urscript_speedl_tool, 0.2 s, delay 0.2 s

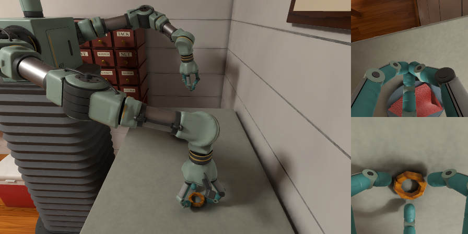R 66 485 410, 0 100 0, -94 0 33, 55, tips 0 -36 137, 30 18 137, -31 18 137. L 87 360 1009, 18 98 12, 94 -21 26, 0, tips 0 6 146, 6 -5 147, -7 -5 147. Camera 500, 0 47 88, 100 -1 0

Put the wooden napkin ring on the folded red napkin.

speedl(in_tool([-0.001, -0.002, 0.005, -0.01, 0.00, 0.00]), a=5) # right
rq_move(154) # right
set_thumb([0.000, 0.000, 0.000]) # right
set_index([0.000, 0.000, 0.000]) # right
set_middle([0.000, 0.000, 0.000]) # right
speedl(in_tool([0.001, -0.001, -0.001, 0.00, 0.00, 0.00]), a=5) # left
rq_move(255) # left
set_thumb([0.000, 0.000, 0.000]) # left
set_index([-0.003, -0.005, -0.002]) # left
set_middle([0.000, 0.000, 0.000]) # left
